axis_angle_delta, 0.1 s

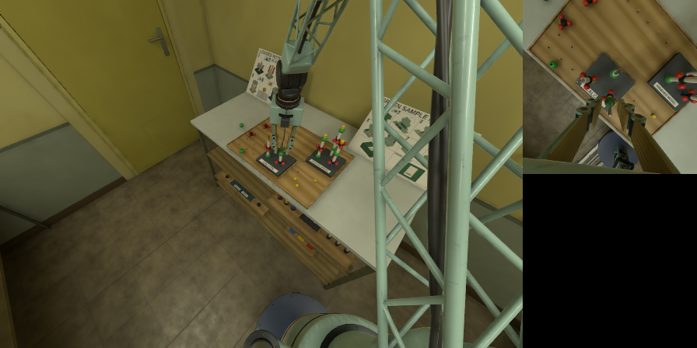R 650 415 156, 0 0 -100, 28 -96 0, 40. Base. Camera 47 241 784, 54 25 -80, 42 -91 0

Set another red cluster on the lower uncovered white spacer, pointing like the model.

position: 0.5 0.3 5.0; rotation: -0.42 0.91 0.00 0.5; gripper: 6.0
base: 0.0 0.0 0.0
